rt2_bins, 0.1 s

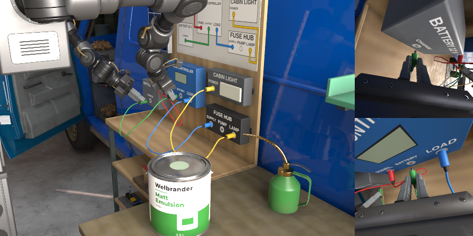R 557 25 1004, 57 28 -77, 0 -94 -35, 12. L 539 254 932, 57 -55 -61, 0 -74 67, 13. Base. Camera -142 -1157 1387, 49 81 -33, 85 -53 -1

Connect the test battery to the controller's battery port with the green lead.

0 129 127 128 128 128 128 254 130 128 128 128 128 128 254 128 128 128
